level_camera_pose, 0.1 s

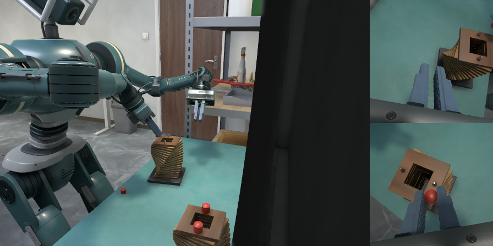R -91 308 840, 51 83 24, 43 0 -90, 17. L 54 295 960, -13 68 -72, -98 0 18, 9. Base. Camera 1281, 0 31 95, 100 -1 0
R477577460551583524543500410017 L514574490487568428402500518009 B500500500

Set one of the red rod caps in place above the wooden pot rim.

R480577470552583520536499407000 L513574490487568428402500518009
